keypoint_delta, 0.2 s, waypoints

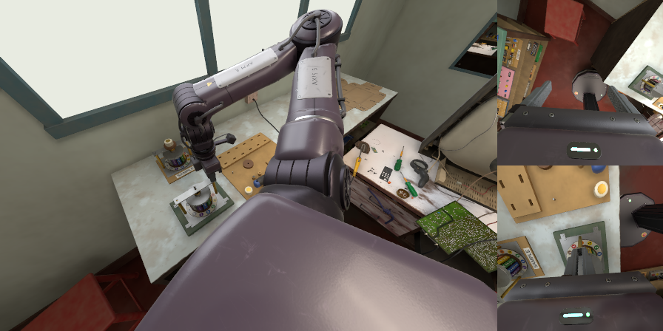R -130 481 344, 0 100 0, 54 0 -84, 8. L -474 277 -41, 0 100 0, 45 0 89, 110. Base. Head -63 50. Camera 613, 0 77 64, 100 0 0

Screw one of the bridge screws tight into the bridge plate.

R500501500514499497487499503 L500500500500500500500500500 B500500500 E500500
